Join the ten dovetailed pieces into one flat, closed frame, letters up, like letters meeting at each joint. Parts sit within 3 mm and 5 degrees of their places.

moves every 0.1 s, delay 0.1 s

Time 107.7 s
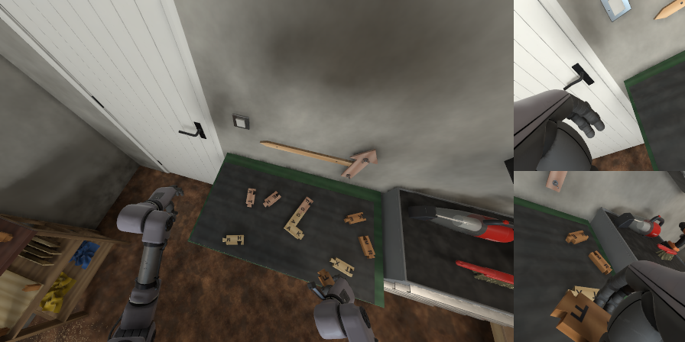C563 R574705225500600500589500545040t515519624i523573625m505573625r488543555l472541551e574626139 L419676300500600500500500400066t515494624i524413625m505413625r489460566l473462559e420652199 E500563

hold
R501500509
R503501520500501500500
R505502535
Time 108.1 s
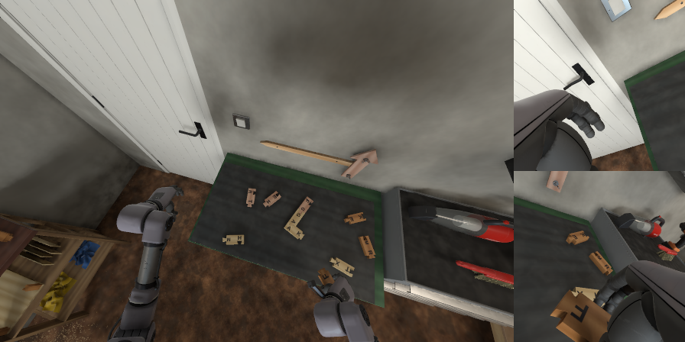C563 R574705229500600500589500545040t515519624i523573625m505573625r488543555l472541551e575629142 L419676300500600500500500400066t515494624i524413625m505413625r489460566l473462559e420652199 E500563

R507502544500502500500
R507502550500502500500
R507502552500503500500
R508503553
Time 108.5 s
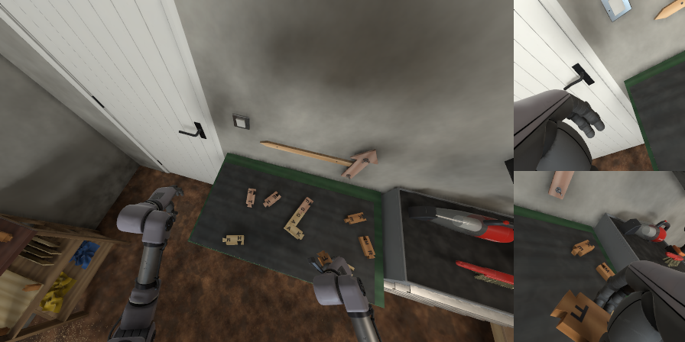C563 R577706248500600500591500542040t515519624i523573625m505573625r488543555l472541551e578641159 L419676300500600500500500400066t515494624i524413625m505413625r489460566l473462559e420652199 E500563

R508503553500502500500
R508502553500502500500
R507502551500503500500
R507503550
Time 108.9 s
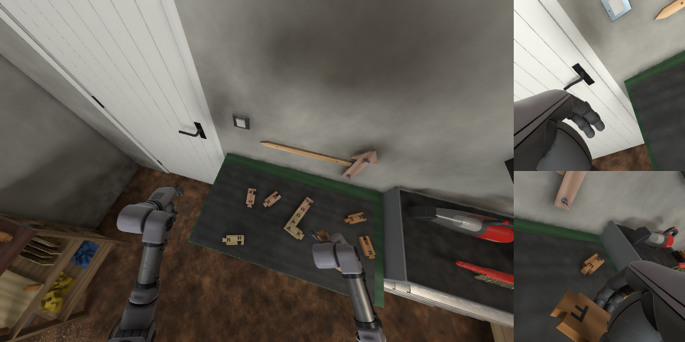C563 R581707269500600500592500539040t515519624i523573625m505573625r488543555l472541551e578650179 L419676300500600500500500400066t515494624i524413625m505413625r489460566l473462559e420652199 E500563

R507503550500502500500
R506502546500502500500
R505501537
R504501526
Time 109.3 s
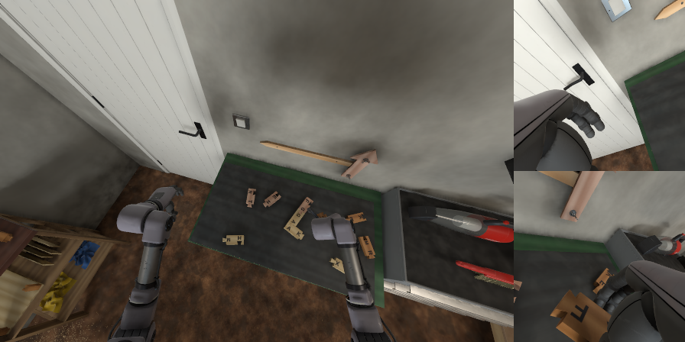C563 R583708288500600499593501537040t515519624i523573625m505573625r488543555l472541551e577654197 L419676300500600500500500400066t515494624i524413625m505413625r489460566l473462559e420652199 E500563

R503501517501501500500
R501500509
hold
R500500500
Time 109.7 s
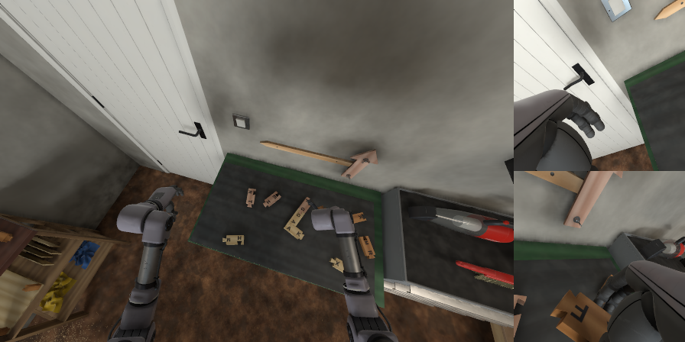C563 R584709293500600500593500536040t515519624i523573625m505573625r488543555l472541551e576654202 L419676300500600500500500400066t515494624i524413625m505413625r489460566l473462559e420652199 E500563

hold
B500500501
B497494507
B491483519
Rt502512498i500495499 B484470533
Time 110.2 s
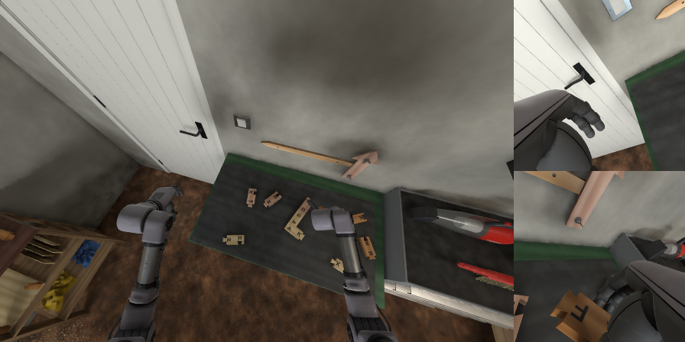C563 R583709293499600500593500536040t515519624i523573625m505573625r488543555l472541551e576654202 L419675300500600500500500400066t515494624i524413625m505413625r489460566l473462559e420652199 E500563

B479459546
B475449556
B472443562
B471441564
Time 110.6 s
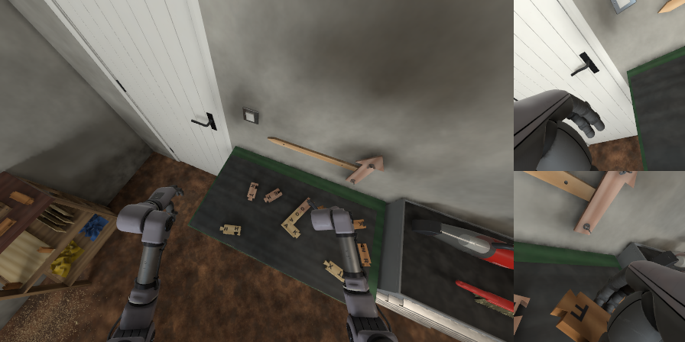C563 R584709293500600500593500536040t516519624i523573625m505573625r488543555l472541551e576654202 L419676300500600500500500400066t515494624i524413625m505413625r489460566l473462559e420652199 E500563

B471440566
B473444562
B476450556
B481461544
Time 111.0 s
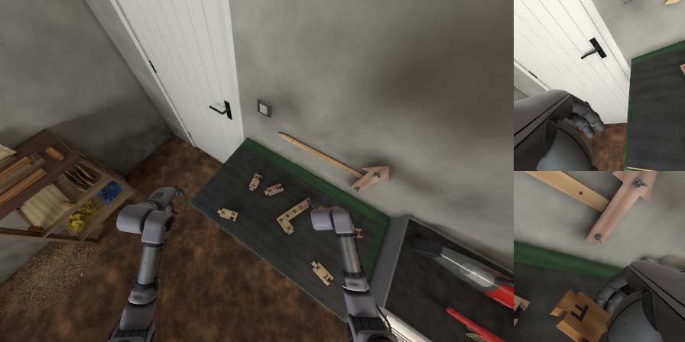C563 R584709292500600500593500536040t516519624i523573625m505573625r488543555l472541551e576654202 L419676300501600500500500400066t515494624i524413625m505413625r489460566l473462559e420652199 E500563

B485471532
B491483519
hold
hold
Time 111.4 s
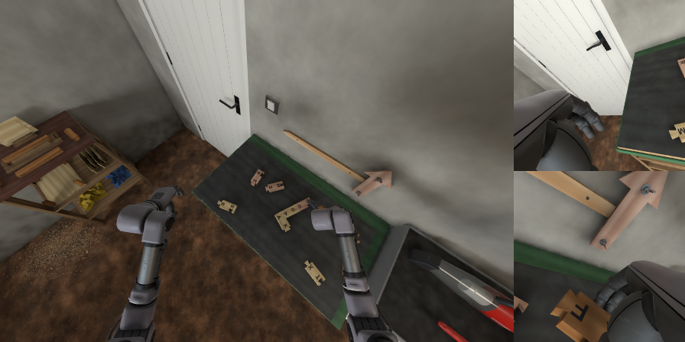C563 R584709293500600500593500536040t516519624i523573625m505573625r488543555l472541551e576654202 L419676300500600500500500400066t515494624i524413625m505413625r489460566l473462559e420652199 E500563

hold
hold
hold
hold
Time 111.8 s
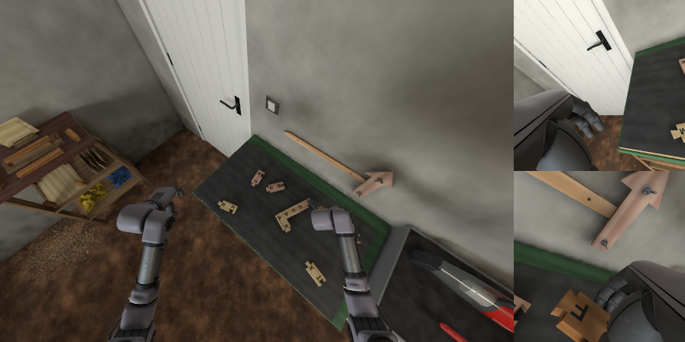C563 R584709293500600500593500536040t516519624i523573625m505573625r488543555l472541551e576654202 L419676300500600500500500400066t515494624i524413625m505413625r489460566l473462559e420652199 E500563

R500506503500499500500t500512498m500494498
R499514507500498500500
R498523512500497500500
R498529515500496500500
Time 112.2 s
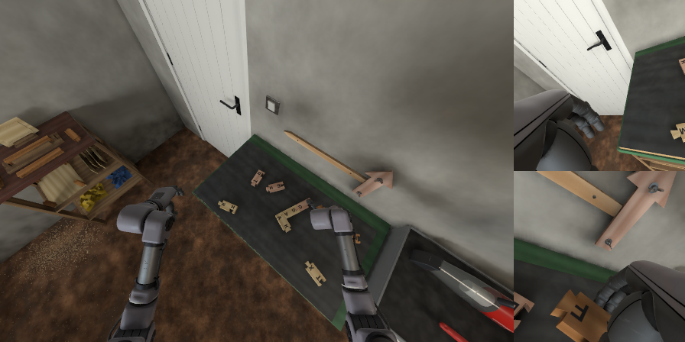C563 R583714295500600500592500538040t515519624i523573625m505573625r488543555l472541551e575654204 L419676300500600500500500400066t515494624i524413625m505413625r489460566l473462559e420652199 E500563

R498533517500495500500
R497533517500495500500
R497530515500495500500
R498525512
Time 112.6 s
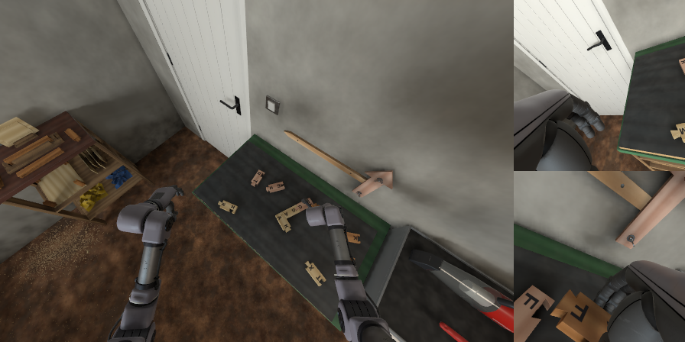C563 R582727302500600500590501545040t515519624i523573625m505573625r488543555l472541551e571655212 L419676300500600500500500400066t515494624i524413625m505413625r489460566l473462559e420652199 E500563

R500517508501498500500
R499511506501498500500
R500505503
hold
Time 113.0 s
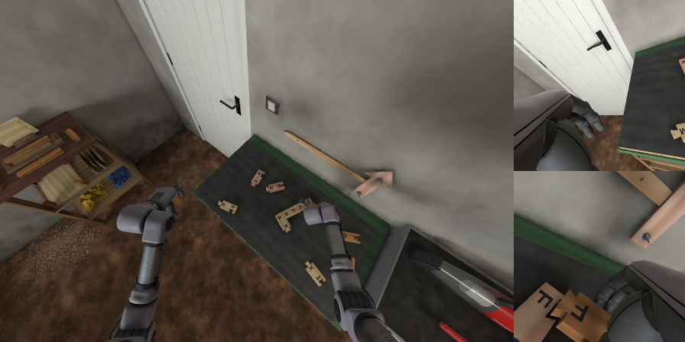C563 R582733305500600500588500547040t515519624i523573625m505573625r488543555l472541551e570654216 L419676300500600500500500400066t515494624i524413625m505413625r489460566l473462559e420652199 E500563

hold
hold
R500502500
R500505500
R500506500
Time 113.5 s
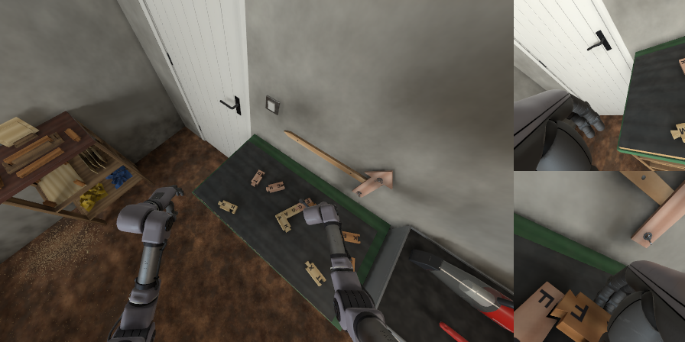C563 R582734305500600500588500547040t515519624i523573625m505573625r488543555l472541551e570654216 L419676300500600500500500400066t515494624i524413625m505413625r489460566l473462559e420652199 E500563

R500507500
R500509500
R500509500
R500509501
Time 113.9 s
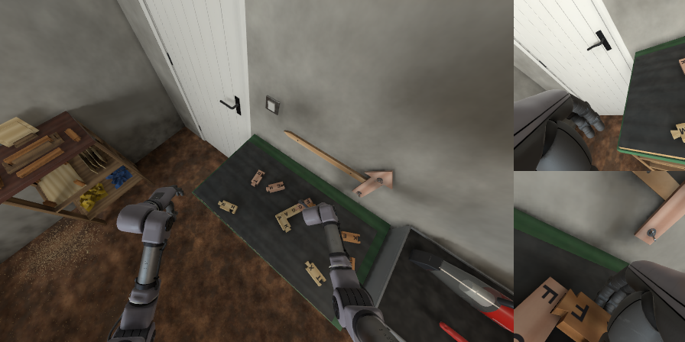C563 R582737305500600500588500547040t515519624i523573625m505573625r488543555l472541551e569654217 L419676300500600500500500400066t515494624i524413625m505413625r489460566l473462559e420652199 E500563

R500508501
R500506501
R500504500
hold
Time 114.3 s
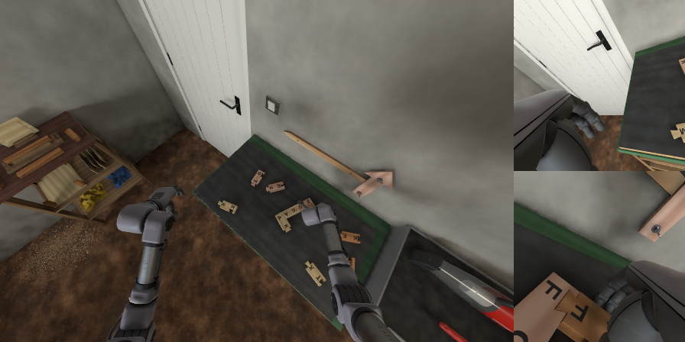C563 R582740305500600500588500547040t515519624i523573625m505573625r488543555l472541551e569654219 L419676300500600500500500400066t515494624i524413625m505413625r489460566l473462559e420652199 E500563

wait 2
R500500499t500506499i500497500m500497499
R500499499t500499500i500499500m500499500
Ri500501500m500501500
R500497500
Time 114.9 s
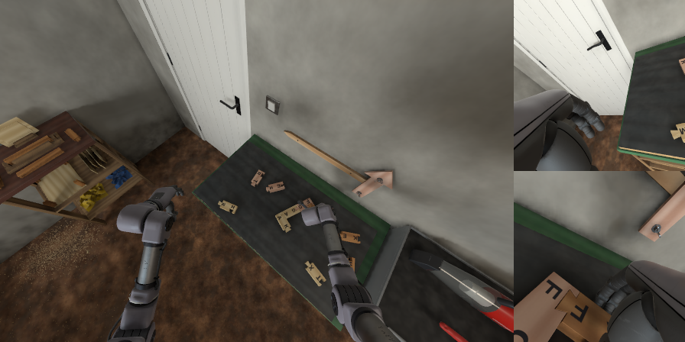C563 R582739305500600500588500547042t515517624i523574625m505574625r488543555l472541551e569654219 L419676300500600500500500400066t515494624i524413625m505413625r489460566l473462559e420652199 E500563

R500490500t500500499i500501500m500501500
R500482500t500499500i500502500m500501500
R498472496t500495500i500505500m500505500r500500501
R495466489t500493500i501508500m500509500r500498505l500498504
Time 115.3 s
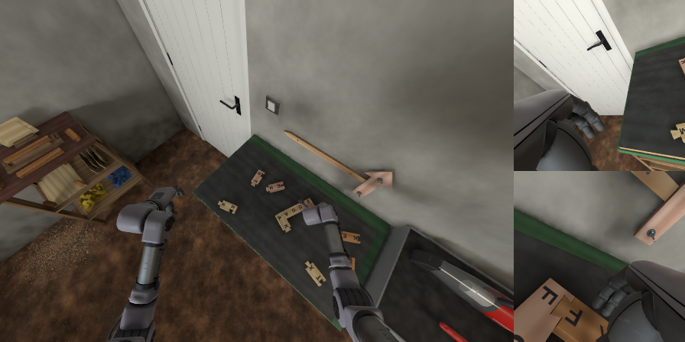C563 R582733304500600500588500547046t515515624i523577625m505576625r488543556l472541551e570654215 L419676300500600500500500400066t515494624i524413625m505413625r489460566l473462559e420652199 E500563

R489468477500499500500t500491500i501510500m500511500r500499505l500499504
R485476468499498500500r500499505l500499504
R484482467499498500500r500499505l500499504
R487486473t500499500r500499505l500499504
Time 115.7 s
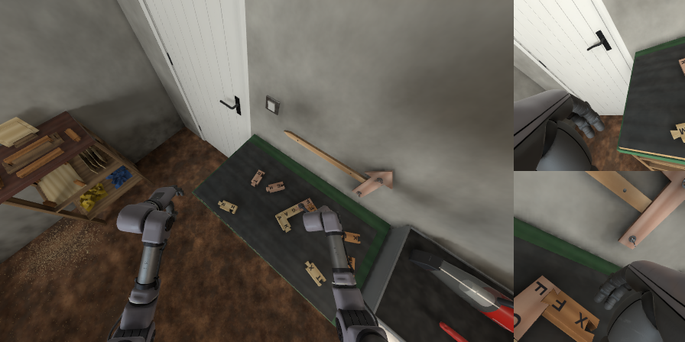C563 R577721293500600500587500549065t515507624i524586625m505587625r489541562l473539556e569655201 L419676300500600500500500400066t515494624i524413625m505413625r489460566l473462559e420652199 E500563

R491490481500499500500r500499504l500499503
R494494487
hold
R499499498
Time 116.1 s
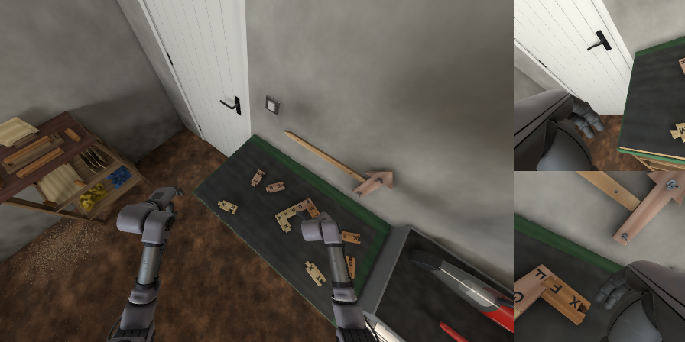C563 R574718288500600500587500549065t515506624i524587625m505587625r489540566l473538559e567655194 L419676300500600500500500400066t515494624i524413625m505413625r489460566l473462559e420652199 E500563

hold
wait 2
R501500500
R504500500502501498500
R508500499504502496500
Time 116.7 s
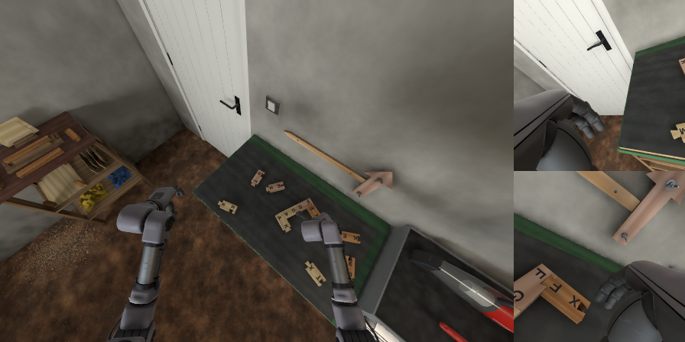C563 R574718287500600500587500549065t515506624i524587625m505587625r489540566l473538559e567655194 L419676300500600500500500400066t515494624i524413625m505413625r489460566l473462559e420652199 E500563

R512501498505504495500
R516500497507505493500
R520498497509505491500
R522497495511505490500
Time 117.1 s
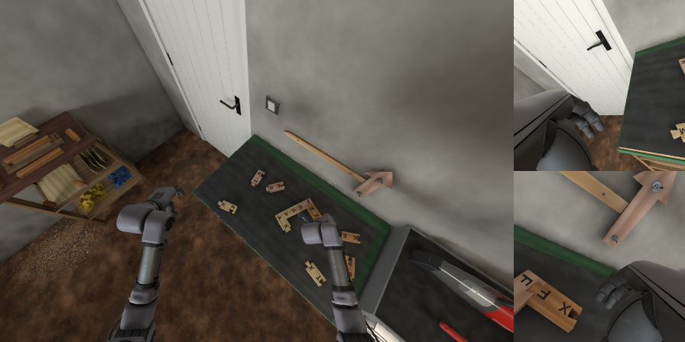C563 R580718287509599508589489544065t515506624i524587625m505587625r489540566l473538559e567655191 L419676300500600500500500400066t515494624i524413625m505413625r489460566l473462559e420652199 E500563

R525495495514504489500
R526492494516504488500
R526489493517502487500
R524486494518500487500
